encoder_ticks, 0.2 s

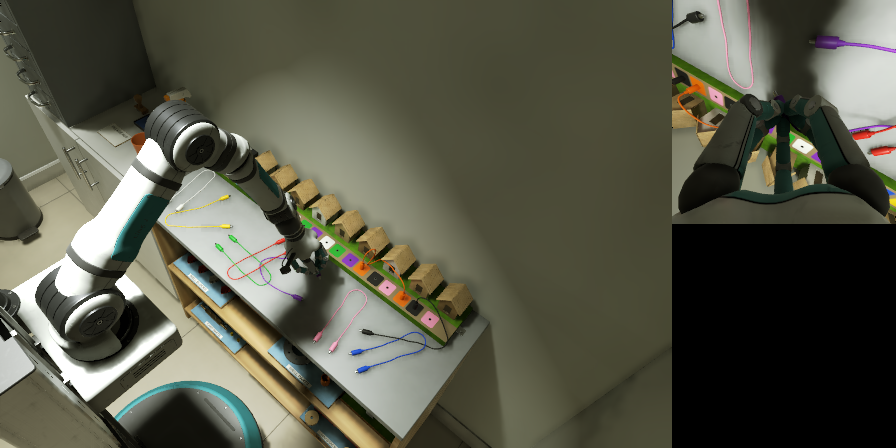R joints 2 44 111 -57 23 -5, 590 -98 89, 19 -34 -92, 57 80 -18, 10, tips 0 -12 145, 11 -4 145, 9 10 145, -9 10 145, -11 -4 144. Torso joints 774. Base. Camera 17 -603 1203, 51 39 -77, 66 -75 6
2067,2544,3311,1396,2311,1989,10,0,-12,145,11,-4,145,9,10,145,-9,10,145,-11,-4,144,774,0,0,2048

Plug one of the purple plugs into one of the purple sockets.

2117,2527,3322,1418,2200,2147,0,0,-10,144,8,-3,143,6,8,143,-5,7,143,-9,-2,143,774,0,0,2048
